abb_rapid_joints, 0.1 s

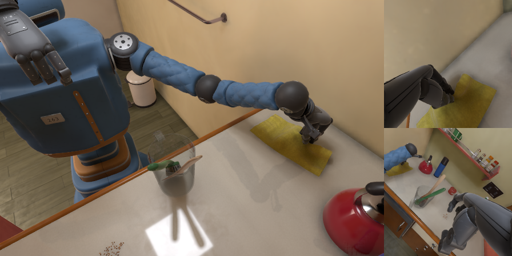R joints 146 6 -75 88 -80 94 -112, 409 80 315, 0 0 -100, 94 35 0, 28, tips 17 16 108, 27 77 109, 6 44 75, -13 40 66. L joints 78 43 -15 56 -3 -106 60, 597 664 41, -1 3 -100, 3 -100 -3, 0, tips 16 -37 124, 24 -51 125, 6 -50 125, -13 -48 121. Torso joints 232. Camera 897 199 602, -64 22 -74, 38 92 -5
T_ROB_R: MoveAbsJ [145.9,5.7,-74.6,88.0,-80.1,94.4,-111.5], vmax, fine, tool0;
T_ROB_R: g_MoveTo 28.3;
T_ROB_R: Set_thumb [17.4,15.6,107.9];
T_ROB_R: Set_index [26.7,76.9,108.5];
T_ROB_R: Set_middle [5.6,44.0,74.6];
T_ROB_R: Set_ring [-13.1,40.0,66.3];
T_ROB_L: MoveAbsJ [77.7,43.1,-15.2,56.3,-3.4,-106.1,60.4], vmax, fine, tool0;
T_ROB_L: g_MoveTo 0.0;
T_ROB_L: Set_thumb [16.0,-37.3,124.3];
T_ROB_L: Set_index [23.8,-50.8,125.0];
T_ROB_L: Set_middle [5.6,-50.5,125.0];
T_ROB_L: Set_ring [-12.6,-47.8,120.7];
Set_torso [231.6];

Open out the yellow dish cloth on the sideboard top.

T_ROB_R: g_MoveTo 28.4;
T_ROB_R: Set_thumb [17.4,15.7,107.9];
T_ROB_R: Set_index [26.6,77.2,108.6];
T_ROB_R: Set_middle [5.6,43.7,74.2];
T_ROB_R: Set_ring [-13.4,40.7,65.6];
T_ROB_L: MoveAbsJ [76.6,43.6,-14.6,54.3,-3.2,-103.6,60.9], vmax, fine, tool0;
T_ROB_L: Set_thumb [17.6,-50.5,120.3];
T_ROB_L: Set_index [22.9,-42.6,122.2];
T_ROB_L: Set_middle [5.6,-47.1,123.5];
T_ROB_L: Set_ring [-12.3,-47.7,120.7];
